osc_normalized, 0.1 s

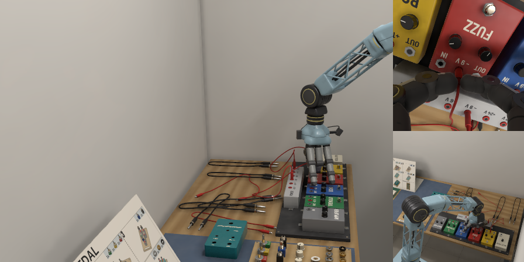R 581 -208 79, 3 0 -100, -49 87 -2, 2, tips 0 -13 159, 30 108 170, 0 12 161, -30 102 174. Base. Camera 241 1500 722, 41 -87 -27, -91 -41 -5

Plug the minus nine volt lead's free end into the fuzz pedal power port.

[0.000, 0.000, 0.007, 0.000, 0.000, 0.000, 1.00, 0.000, -0.075, 0.044, 0.000, 0.044, -0.031, 0.000, 0.100, 0.069, 0.000, 0.053, -0.039, 0.000, 0.000, 0.000]
